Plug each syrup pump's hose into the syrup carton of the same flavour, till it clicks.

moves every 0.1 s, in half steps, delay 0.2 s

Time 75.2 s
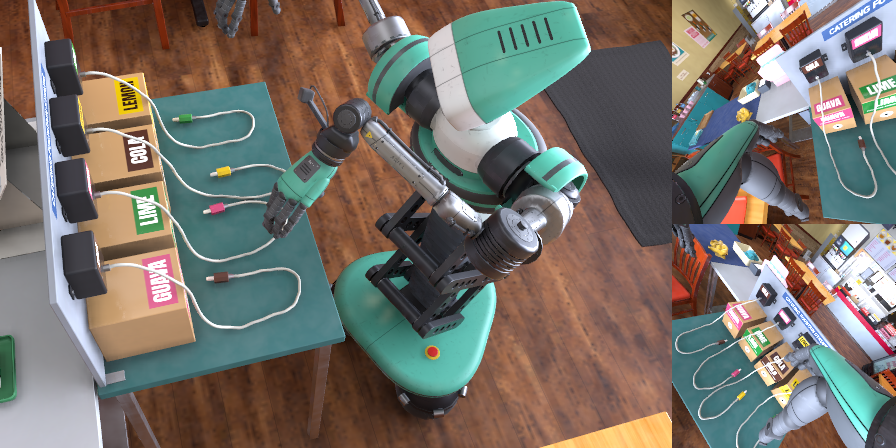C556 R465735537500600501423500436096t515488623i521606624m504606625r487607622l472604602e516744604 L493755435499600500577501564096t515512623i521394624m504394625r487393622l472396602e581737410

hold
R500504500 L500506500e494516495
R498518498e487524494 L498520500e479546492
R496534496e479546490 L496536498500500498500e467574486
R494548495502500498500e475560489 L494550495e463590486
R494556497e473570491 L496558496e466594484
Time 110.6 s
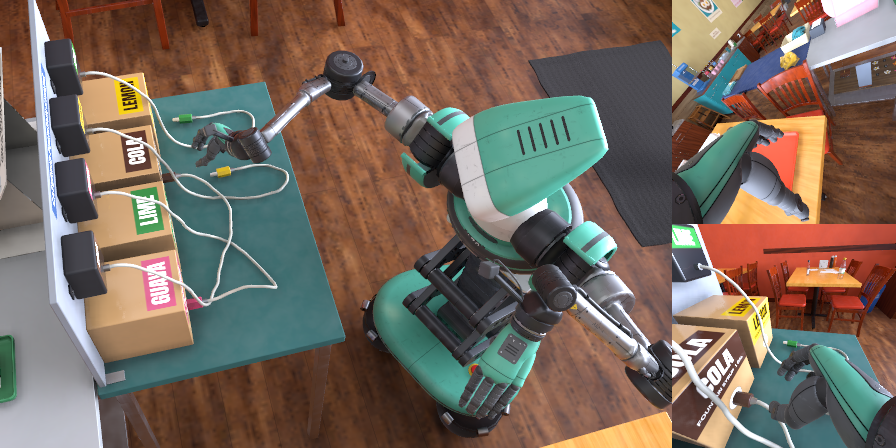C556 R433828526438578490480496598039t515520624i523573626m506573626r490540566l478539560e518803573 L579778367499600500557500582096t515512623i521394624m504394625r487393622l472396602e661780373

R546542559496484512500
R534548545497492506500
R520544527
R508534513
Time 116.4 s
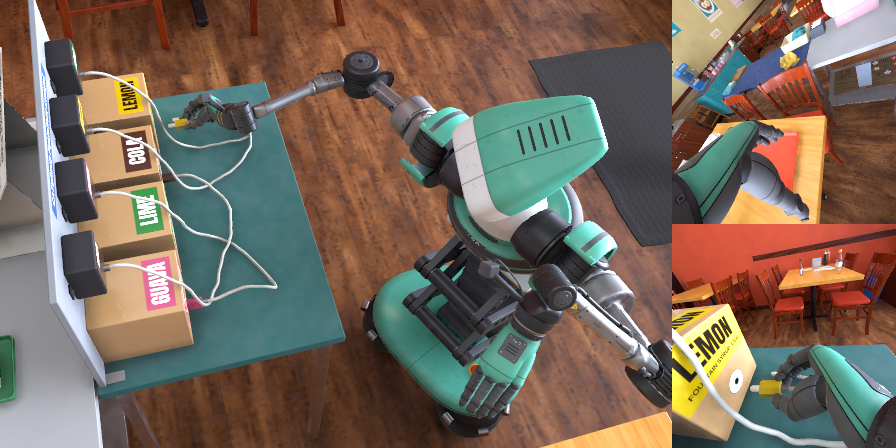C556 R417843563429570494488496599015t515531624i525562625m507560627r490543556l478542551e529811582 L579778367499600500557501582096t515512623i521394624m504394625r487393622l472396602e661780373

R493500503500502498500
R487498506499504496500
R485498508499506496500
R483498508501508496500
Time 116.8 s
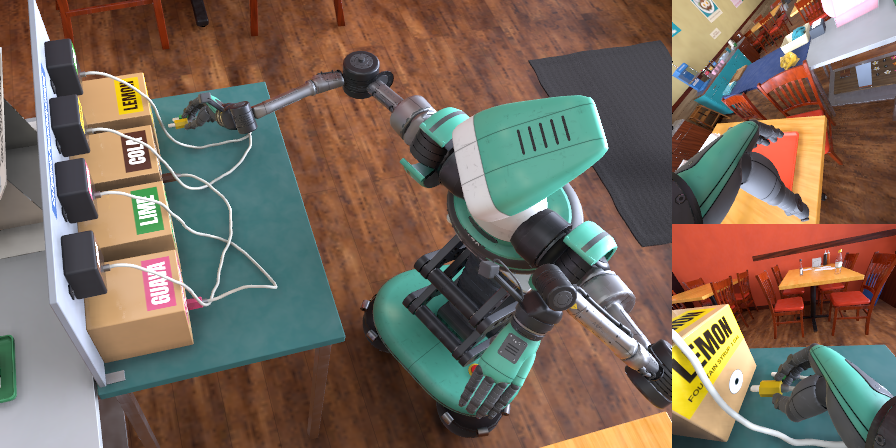C556 R417843563430571495488496599015t515531624i525562625m506560627r490543556l478542551e528811582 L579778367499600500557501582096t515512623i521394624m504394625r487393622l472396602e661780373

R482500501
R482500495500502500500
R482498495
R481496493
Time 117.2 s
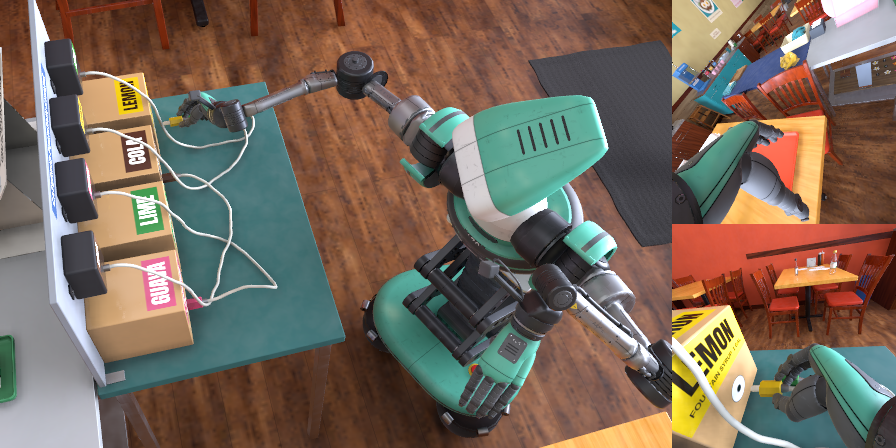C556 R413843564431573498492496600015t515531624i525562625m506560627r490543556l478542551e524809579 L579778367499600500557501582096t515512623i521394624m504394625r487393622l472396602e661780373

R481498495
R481500493
R481500491
R481498489
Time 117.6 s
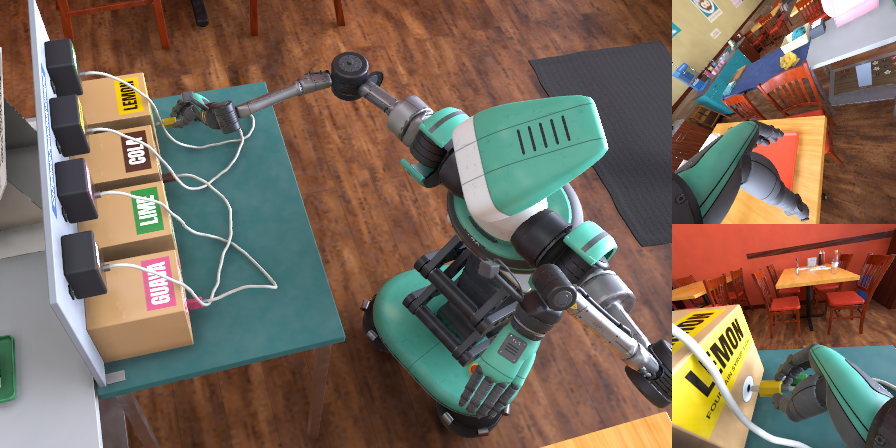C556 R409843563431573498493496600015t515531624i525562625m506560627r490543556l478542551e521807576 L579778367499600500557501582096t515512623i521394624m504394625r487393622l472396602e661780373

R482498487t503521492i497489496
R478498483t504524491i497488496m500486493
R476500482t504526490i497486495m500484492
R475498478t504527489i497485494
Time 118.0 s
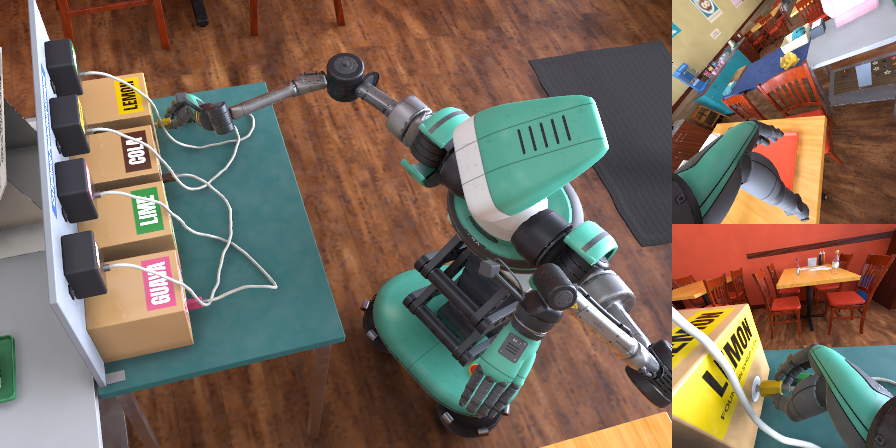C556 R406843562431573498493496600015t514532624i524562625m506561626r490543556l478542551e518805572 L579777367499600500558501582096t515512623i521394624m504394625r487393622l472396602e661780373

R470498473i498485495m499483492
R468498473
R473496474
hold
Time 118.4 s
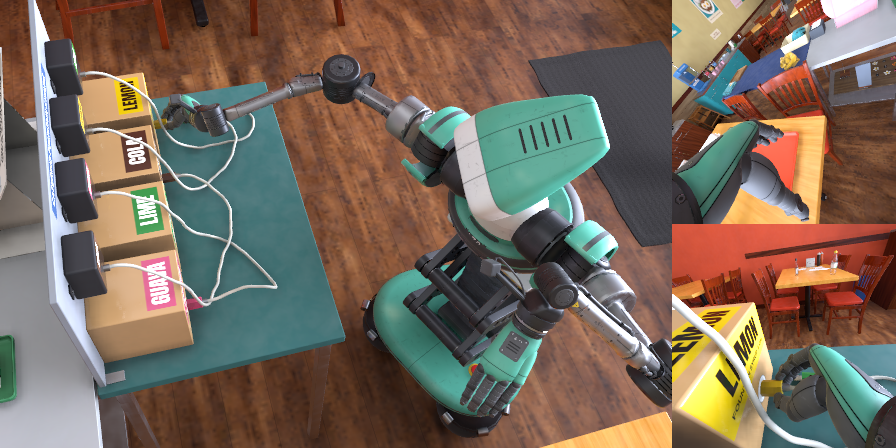C556 R403843561432573500495496600014t512533623i524563625m506562627r490543556l478542551e514804568 L580777367499600500558501582096t515512623i521394624m504394625r487393622l472396602e661780373

hold
R491498491
R500498500
R503498505
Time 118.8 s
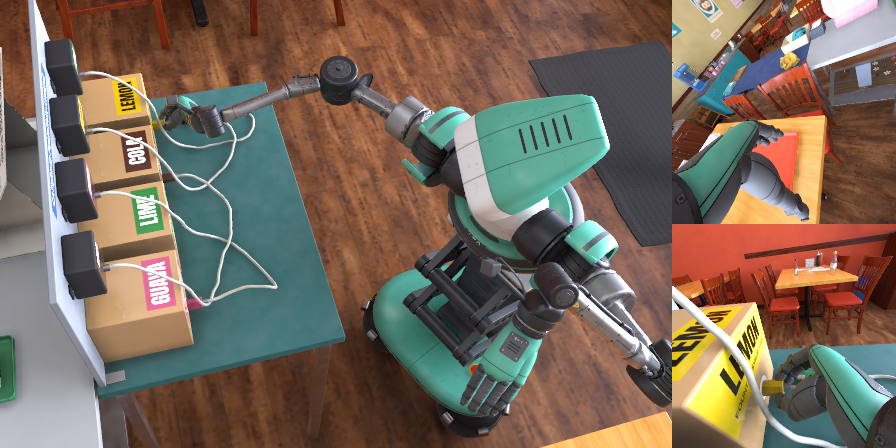C556 R402843560432573500495496600014t512534623i525563626m505563627r490543556l478542551e514803567 L580777367499600500558501582096t515512623i521394624m504394625r487393622l472396602e661780373

R505498505
hold
R504498501
Rt503523491i497488496m500485493
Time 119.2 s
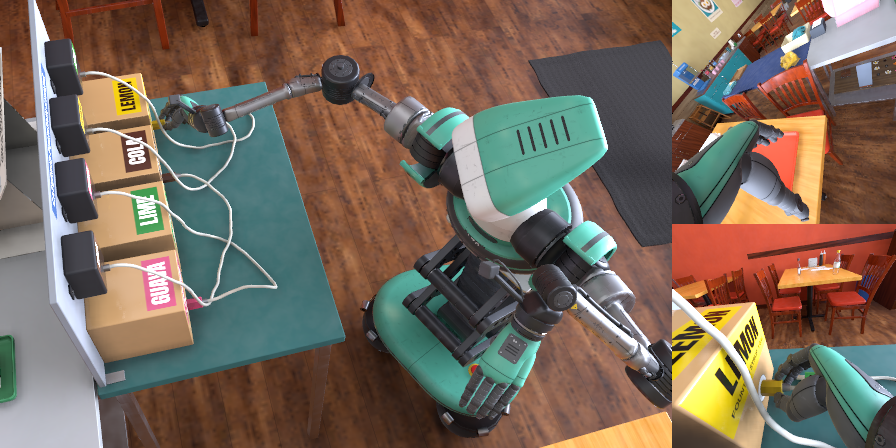C556 R403844560431573498493496600014t514533624i525562626m506562627r490543556l478542551e516805570 L579778367499600500557501582096t515512623i521394624m504394625r487393622l472396602e661780373

Rt503525490i497487495m500484492
Rt502520492i497489496m500487494
R502496502t501507498i499496499m499495498
R500496502t499500500i500501500m499500500
Rt500499500m499502500
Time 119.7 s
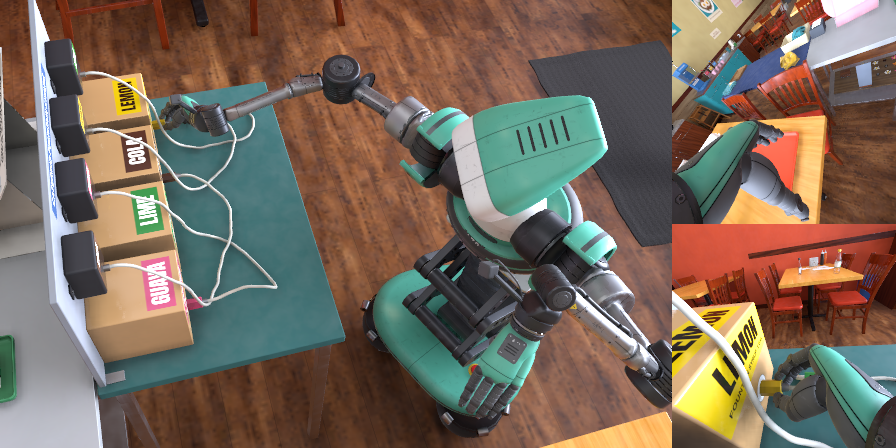C556 R403844560431573497492496600014t514533624i525563625m507562627r490543556l478542551e516805571 L579778367499600500557501582096t515512623i521394624m504394625r487393622l472396602e661780373

Rt500499500i500502500m500503500
Rt501499500i500503500m500503500
R502498502t501496500i500506500m500507500r500499501l500499501
R510488503t501489500i499510500m500510499r500499502
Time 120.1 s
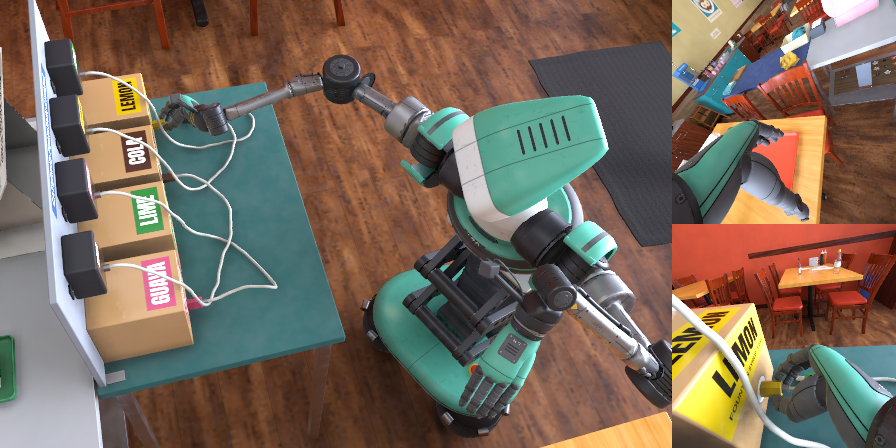C556 R403843561431573497493496600019t513530624i525564626m505563627r490543556l478542551e516804570 L579778367499600500558501582096t515512623i521394624m504394625r487393622l472396602e661780373

R519476505t501488500i499507500r500498506l500499504
R533458511t501493500m501505499r500499504l501497505
R546444519500498500500t501499500r500499507l501498506
R554438530500496500500m501500500l501499504
